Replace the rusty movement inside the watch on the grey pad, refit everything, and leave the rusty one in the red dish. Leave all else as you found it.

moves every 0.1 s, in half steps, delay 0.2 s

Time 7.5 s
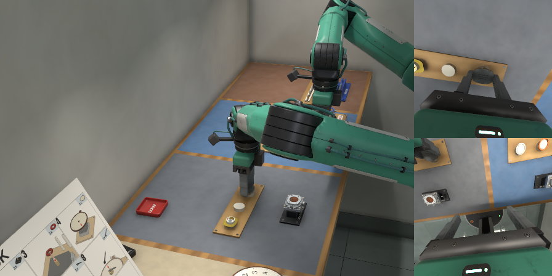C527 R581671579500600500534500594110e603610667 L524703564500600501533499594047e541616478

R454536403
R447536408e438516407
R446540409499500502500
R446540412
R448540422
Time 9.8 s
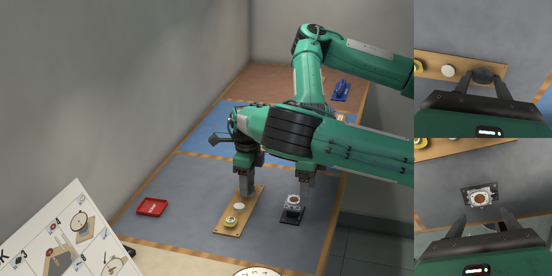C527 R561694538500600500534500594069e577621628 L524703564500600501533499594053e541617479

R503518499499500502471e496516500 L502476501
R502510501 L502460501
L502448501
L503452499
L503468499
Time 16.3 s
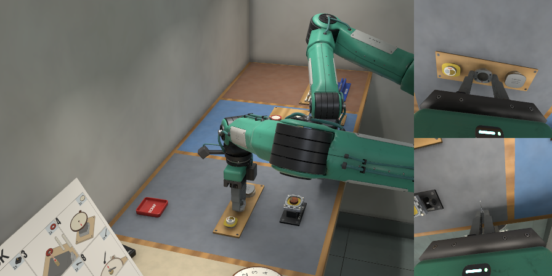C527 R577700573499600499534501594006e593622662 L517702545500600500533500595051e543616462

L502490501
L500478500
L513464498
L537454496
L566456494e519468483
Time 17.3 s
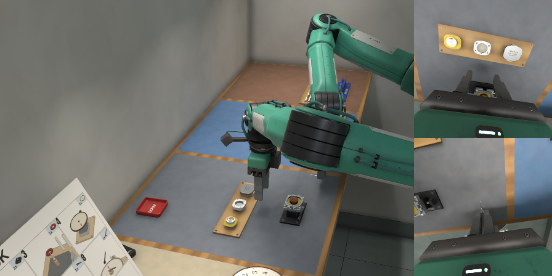C527 R577700573499600499534501594006e593622662 L537692543500600500533500595050e549607455

L557524493e497504505
L529524498e493510508
L510518499e493510505
Le495506504
hold
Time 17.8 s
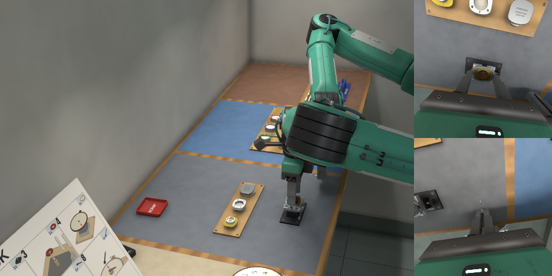C527 R577700573499600499534501594006e593622662 L553696541500600500533500595050e550607455

L502498501
hold
hold
L502498501500500500468
hold
hold
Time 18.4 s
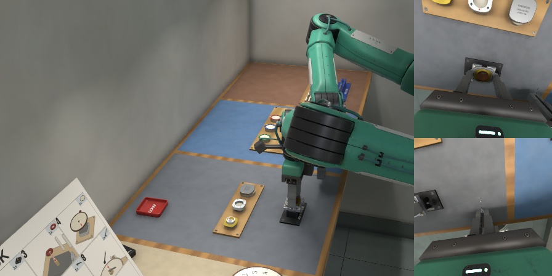C527 R577700573499600499534501594006e593622662 L553697541500600500533500595042e549607455

hold
L503496499
L503488499
L497476501500500500490
L473468503
L444466505
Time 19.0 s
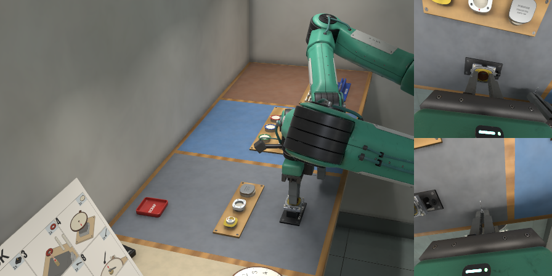C527 R577700573499600499534501594006e593622662 L553696541500600500533500595024e550606455

L420480507e495508502
L403496509e489516512
L397504511e484522521
L396504510e482524524
L396504510e480524528
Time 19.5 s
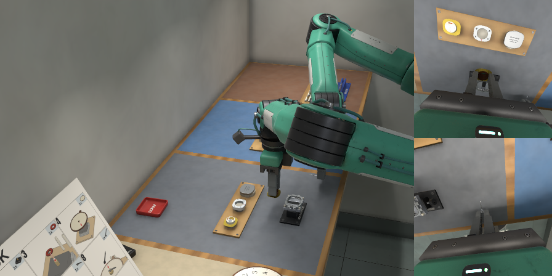C527 R577701573499600499534501594006e593622662 L534691542501600500533499595024e548609456

L396504510e479526534
L397504511e478530538
L397504511e480530544
L396506510e480532548
L396504510500500504500e478532554
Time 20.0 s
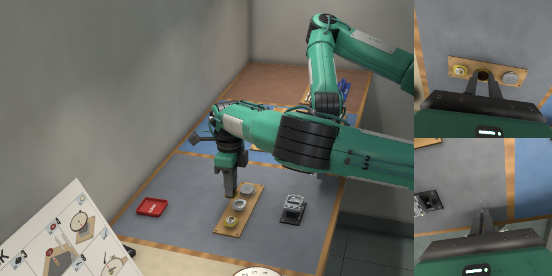C527 R577701573499600499534501594006e593622662 L507692545501600500533499595024e543615464

L396504510e479536562
L395504511e480540572
L395504511e481548581
L396504512e483554594
L405512510e490558602
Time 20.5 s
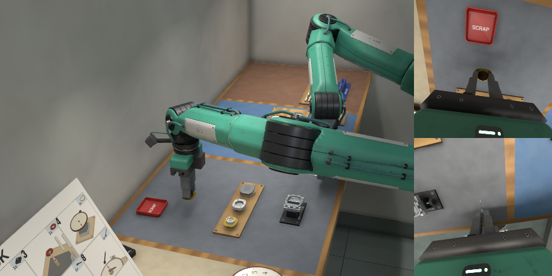C527 R577700573499600500534501594006e593622662 L479694547501600501533499595024e539624480

L419518509e495566605
L450522506
L480522503
L496512500
hold
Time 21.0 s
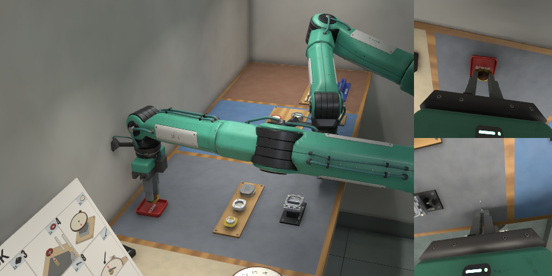C527 R577700574499600499534501594006e593622662 L459698549501600501532499595024e538637499

L504500500
hold
hold
hold
hold
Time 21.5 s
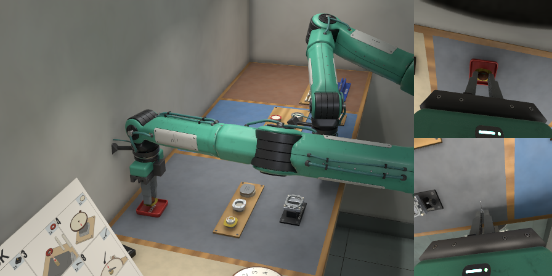C527 R577700573499600499534501594006e593622662 L459700549500600501532499595024e538637499

hold
L505496498
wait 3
L505502498498500499500
L507508499
L507518499498500499500
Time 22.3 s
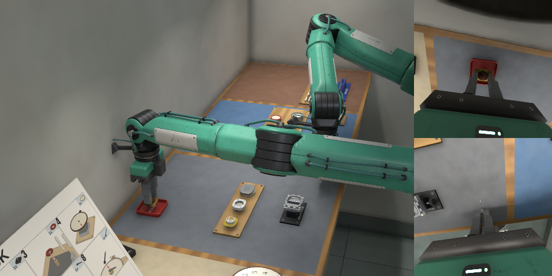C527 R577700573499600499534501594006e593622662 L459700549500600500532500595024e538637499

L506524497498500499500
L505522498
L504512500
L504502500
hold
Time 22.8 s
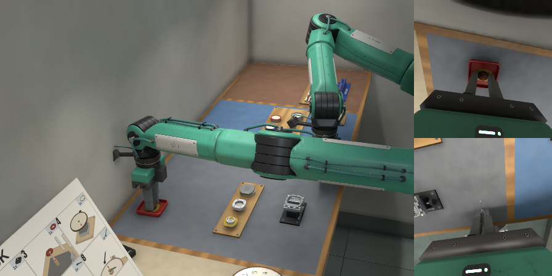C527 R577700573499600499534501594006e593622662 L459705549501600499532501595024e537640500

L504500498
hold
L503500499500500500510
L503500499500502500509
hold
L504500498500500500500
hold
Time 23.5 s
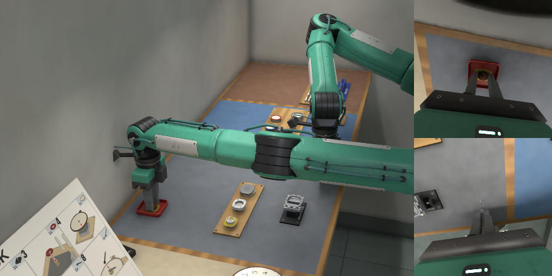C527 R577700573499600499534501594006e593622662 L459705549501600499533500594024e537640500

hold
L503496499
L503486499
L508474498
L527460490
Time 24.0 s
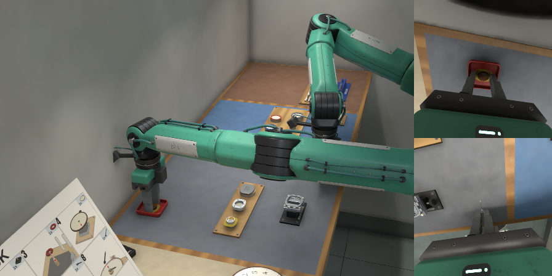C527 R577700573499600499534501594006e593622662 L459705549501600499533500594033e537640500

L549456479e501444434
L572466467
L592482460
L603492457
L604494458e520462403
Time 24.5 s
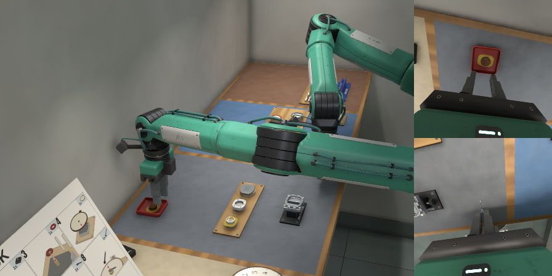C527 R577700573499600499534501594006e593622662 L470697545501600499533501594033e538627480

L602496459501498498500e523468414
L602494459e527472421
L602498459500500500500e527480424
L599500460500500500500e528482431
L583514467e521494447
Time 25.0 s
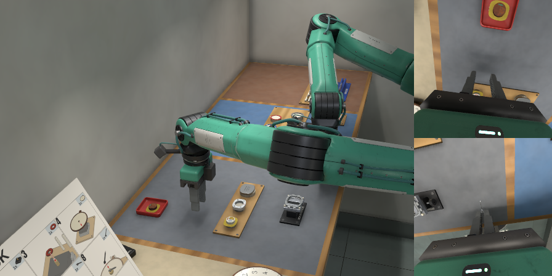C527 R577701573499600499534501594006e593622662 L496696534500600500532500595033e545618456

L560528475501500498500e511506465
L534530489
L514522496
L504512500
hold
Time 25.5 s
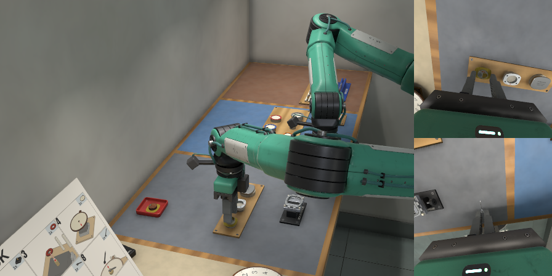C527 R577700573499600499534501594006e593622662 L511701527500600500533500595033e548618447

hold
hold
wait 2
L499498502
hold
hold
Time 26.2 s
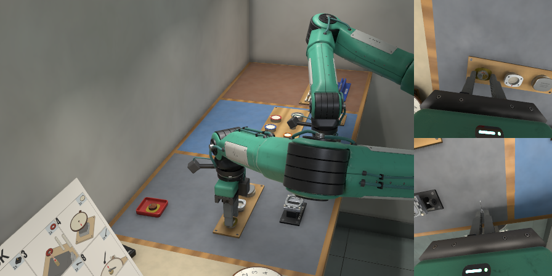C527 R577700573499600499534501594006e593622662 L511702527500600500533500595033e548618447

hold
L502498501500500500484
hold
hold
hold
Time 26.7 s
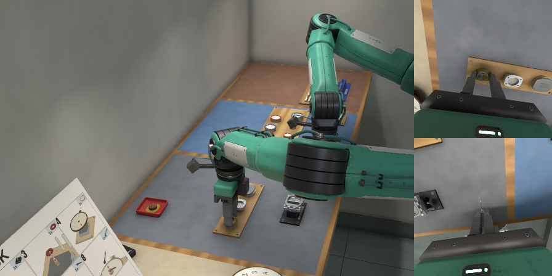C527 R577700573499600499534501594006e593622662 L511702528500600500533500595024e547618447

L503492499
L503480499
L510466503499498502490
L524454507
L547454515499500506500
L572466523498502508500e512464507
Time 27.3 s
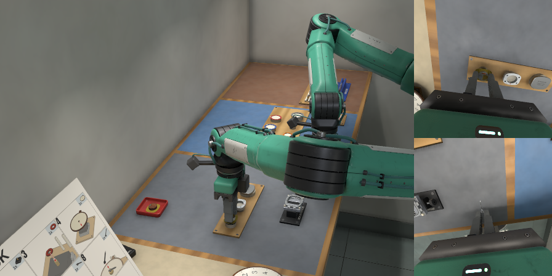C527 R577700573499600499534501594006e593622662 L512698528500600500532500595024e549616446

L590482528497502510500
L596488529495500509500
L595490531495500509500
L594492528497500510500e504466537
L588496527498500508500e504466541
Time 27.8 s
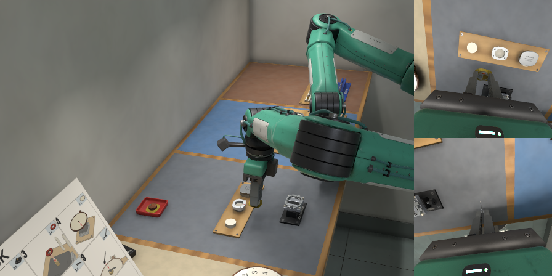C527 R577700573499600499534501594006e593622662 L532691534492600497532505595024e551607450

L583504524498500508500
L563512519497500505500
L535520511
L514518503
hold
